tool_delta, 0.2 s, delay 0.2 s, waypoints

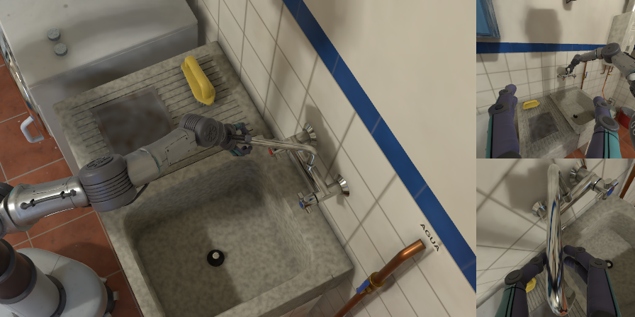R 75 1210 599, 60 76 25, -6 35 -93, 16, tips 0 -12 96, 8 14 97, -8 14 97. L -575 1025 718, 100 7 0, 0 6 -100, 83, tips 0 50 96, 8 -49 97, -8 -49 97. Camera 1738, 4 91 42, 100 -5 0

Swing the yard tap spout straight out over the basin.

R508531493495492468498t500500500i500497499m500499500 L500500499
